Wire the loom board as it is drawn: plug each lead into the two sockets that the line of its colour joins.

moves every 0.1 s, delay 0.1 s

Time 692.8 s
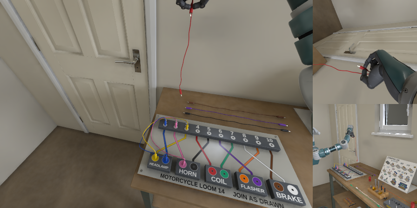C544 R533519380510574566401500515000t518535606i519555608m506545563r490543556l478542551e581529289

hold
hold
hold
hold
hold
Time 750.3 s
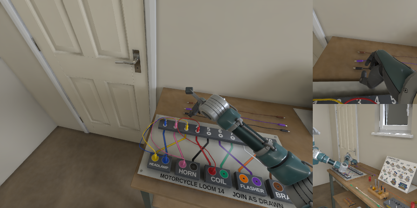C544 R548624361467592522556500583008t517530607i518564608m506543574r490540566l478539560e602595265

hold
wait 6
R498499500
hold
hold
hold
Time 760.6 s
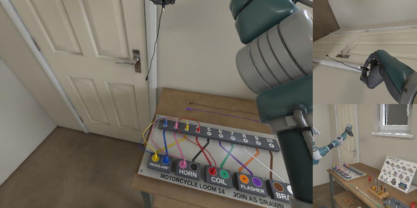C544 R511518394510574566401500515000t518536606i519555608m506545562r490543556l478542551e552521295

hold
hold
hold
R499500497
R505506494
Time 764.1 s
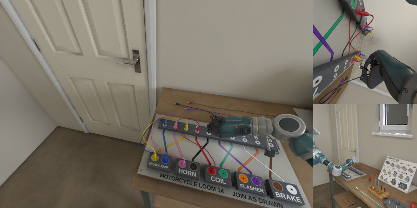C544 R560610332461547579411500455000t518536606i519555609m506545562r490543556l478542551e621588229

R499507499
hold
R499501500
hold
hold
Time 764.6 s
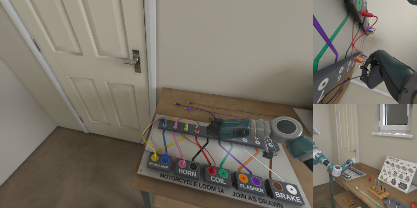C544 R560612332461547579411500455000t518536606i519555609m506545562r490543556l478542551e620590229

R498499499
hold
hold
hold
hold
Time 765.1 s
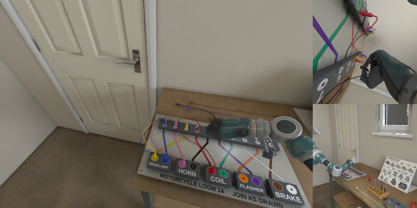C544 R560612332461547579411500455000t518536606i519555609m506545562r490543556l478542551e620590229

hold
R499499501
hold
hold
hold
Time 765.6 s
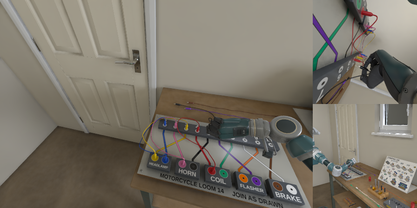C544 R560612332461547579411500455000t518536606i519555609m506545562r490543556l478542551e620590229

hold
hold
hold
hold
hold
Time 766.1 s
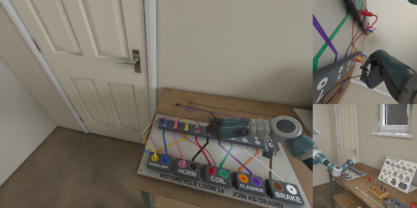C544 R560612332461547579411500455000t518536606i519555609m506545562r490543556l478542551e620590229

hold
hold
hold
hold
hold
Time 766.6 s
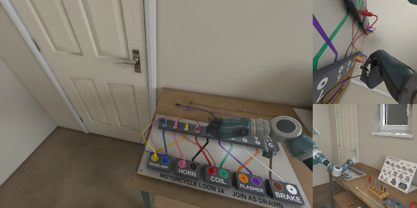C544 R560612332461547579411500455000t518536606i519555609m506545562r490543556l478542551e620590229

hold
hold
hold
hold
hold
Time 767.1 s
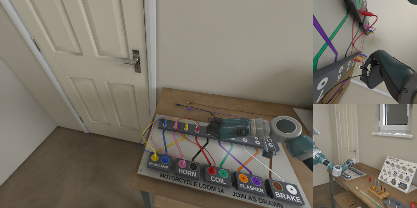C544 R560612332461547579411500455000t518536606i519555609m506545562r490543556l478542551e620590229

hold
hold
hold
hold
hold
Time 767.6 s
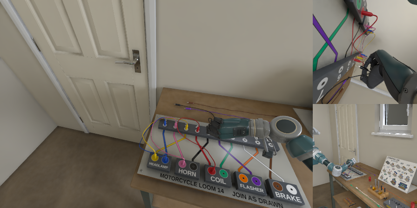C544 R560612332461547579411500455000t518536606i519555609m506545562r490543556l478542551e620590229

hold
hold
hold
hold
hold
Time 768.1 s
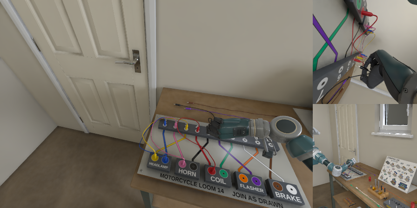C544 R560612332461547579411500455000t518536606i519555609m506545562r490543556l478542551e620590229

hold
hold
hold
hold
hold
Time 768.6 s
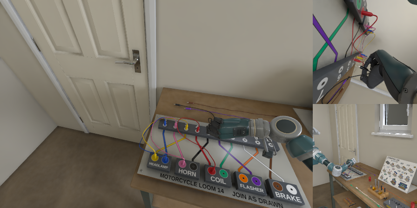C544 R560612332461547579411500455000t518536606i519555609m506545562r490543556l478542551e620590229

hold
hold
R499500499
R499506501499500501500e500500501
R499512502497500502500
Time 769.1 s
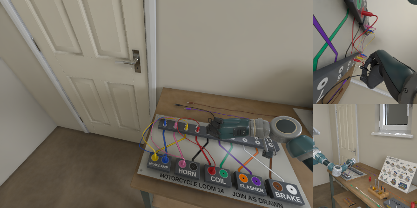C544 R560612332460547579411500455000t518536606i519555609m506545562r490543556l478542551e620590229

R499514503497500503500
R499513502497500503500t501505498i501494496
R499509500
R499506499
R499504499
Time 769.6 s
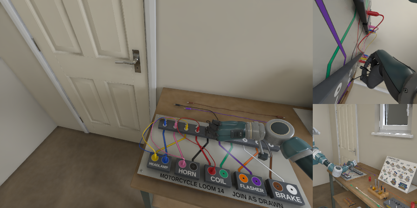C544 R560618333458549577411494455000t518536606i519555608m506545562r490543556l478542551e618592231

R500504499
R500502497
R500501495
R500501494
R499501494t501507497i502493496
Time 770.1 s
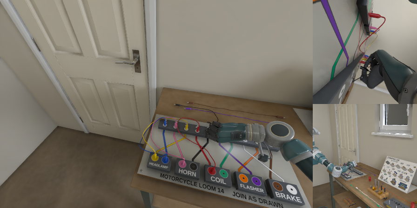C544 R560620332459549577411494455000t518536606i519555608m506545562r490543556l478542551e619593230

Rt501508496i502492495
Rt502510495i502491494
R499500501t501511494i501489493
Rt502512494i501488492
R499501501
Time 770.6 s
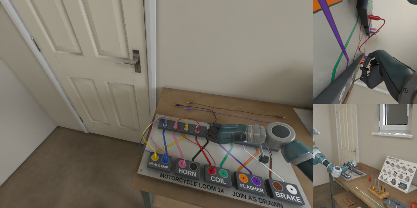C544 R560620331458549577411494455000t518536606i522555609m506545562r490543556l478542551e619592229

R499502500
hold
hold
R499501500
hold
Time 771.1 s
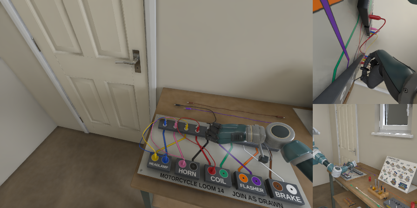C544 R560620332459549577411494455000t517536606i520555608m506545562r490543556l478542551e619593229

hold
hold
hold
hold
Rt504519488i502482486m500500501r500500501
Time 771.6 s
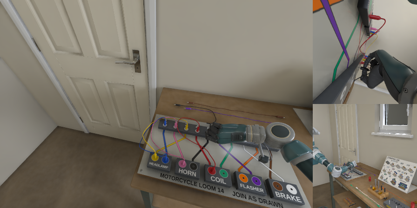C544 R560620332459549577411494455000t517536606i520555608m506545562r490543556l478542551e619593229

R498501500t506527480i505475478l501500501
R498502500t506528479i505475477
R498503500t506529478i506474477
R498503499r500500499l500500499
R498504499m500500499
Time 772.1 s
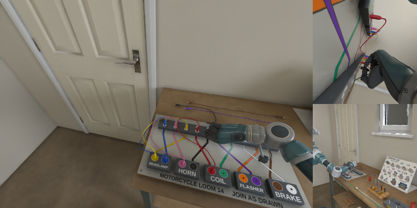C544 R560621332459549577411494456000t517536606i519556609m506545563r490543557l478542552e618593229

hold
R497504500
hold
hold
hold
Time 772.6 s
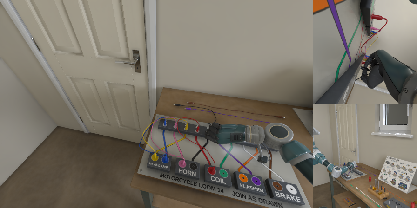C544 R560621332459549577411494455000t517537606i518556609m506545562r490543556l478542551e618593230

R498502499
R497502499
R497503499
R497504499
R498506498
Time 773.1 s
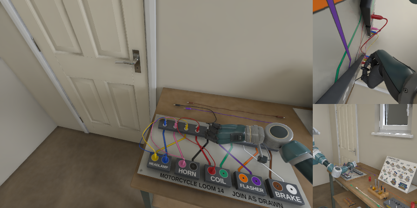C544 R560621332459549577411495456000t516537606i518556609m506545562r490543556l478542551e618593229

R498509498499500501500
R499511499
R499512499499500501500
R499509498499500501500
R499510499
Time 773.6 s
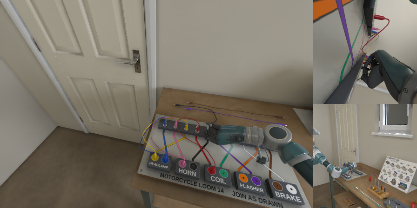C544 R561623332458548577411493456000t516538606i518556609m506545562r490543556l478542551e618594230

Rt506526479
hold
R498509498
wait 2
R497504498500499499500
R497500498500499498500
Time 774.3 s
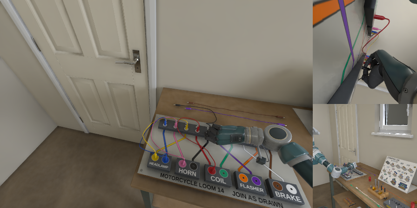C544 R561623332458548577411492456000t515538605i518557609m506545562r490543556l478542551e618595230

R496499498
hold
R497499498501500499500
hold
hold
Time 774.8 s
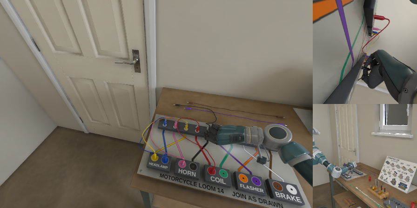C544 R560623332459549577411495456000t515538605i518556609m506545562r490543556l478542551e618594229

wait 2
Rt503515491i503484489
Rt499500500i500499500
Rt500499500i500501500
Rt500498499i499502500
Rt500498499i499503500
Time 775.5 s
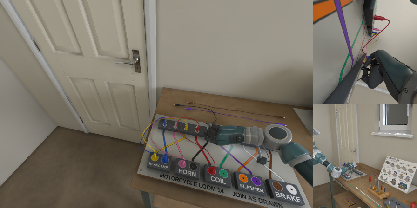C544 R560623331459549577411495455000t515537606i519556609m506545562r490543556l478542551e618594229

Rt500498500i499503500
Rt501492501i499508499m500499504r500499504l500499503
Rt502490503m500498507
Rt502494501m500498508r500498507l501498506
Rt501499500m500500507l500499503
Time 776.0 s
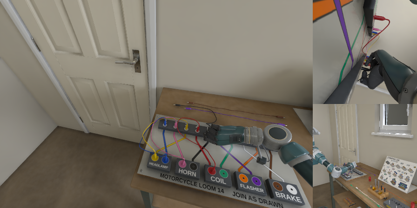C544 R560623331459549577411495455010t516529606i517564609m506544566r490542559l478541553e618594229

Rt501502499i500500499m500500505r500501503l500500503
Rr500500502l500500502
R501496495m500500502r500500502
R504491488r500499503e507489489
R507483484499501500500r500500502l501500501
